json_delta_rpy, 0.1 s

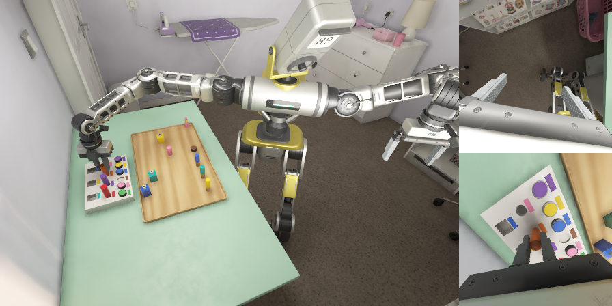R 285 -665 70, 0 0 -100, -24 97 0, 20. L 282 372 297, 0 0 -100, 0 -100 0, 110. Base. Camera 892 -83 781, -74 -10 -67, -15 99 3

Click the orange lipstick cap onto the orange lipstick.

{"right": {"grip": 0.32}}
